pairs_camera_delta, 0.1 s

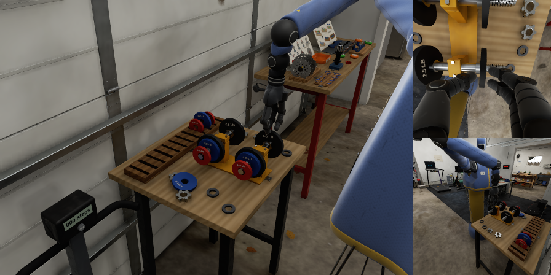R 246 -42 1365, -1 86 50, 58 -41 71, 24, tips 0 -23 176, 15 22 178, -15 23 178. Base. Camera 831, 1 -86 -50

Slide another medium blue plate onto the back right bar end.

position x=-16 y=-9 z=-21 rotation rx=+0.4 ry=+7.5 rz=+4.7 grip=+27 thumb thumb_x=+0 thumb_y=-17 thumb_z=+1 index index_x=+0 index_y=+17 index_z=+0 middle middle_x=+0 middle_y=+16 middle_z=+0 | base forward=+0 left=+0 turn_left=+0.0
